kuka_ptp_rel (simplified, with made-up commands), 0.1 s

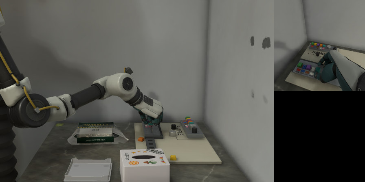R joints 14 15 90 3 -57 62, 571 -338 48, 40 35 -85, 66 -75 0, 12, tips 15 27 125, 15 66 125, 6 44 74, -9 40 66, -22 39 60. Torso joints 345. Camera -384 -1154 411, 72 67 -19, 68 -73 1

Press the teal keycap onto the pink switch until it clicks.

PTP_REL {A1 -0.08, A2 -0.05, A3 0.13, A4 -0.06, A5 -0.06, A6 0.03}
GRIP(12.7)
